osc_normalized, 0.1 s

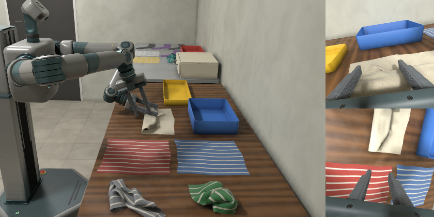R 629 -315 141, 35 0 -94, 94 -1 35, 46. L 686 -38 36, 94 -1 -33, -1 -100 0, 100. Base. Camera 689 -1604 676, 2 93 -37, 100 -1 2

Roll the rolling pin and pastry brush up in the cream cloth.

[0.000, 0.000, 0.000, 0.000, 0.000, 0.000, 0.28, -0.002, 0.000, -0.013, 0.000, 0.000, 0.000, -0.57, 0.000, 0.000, 0.000]
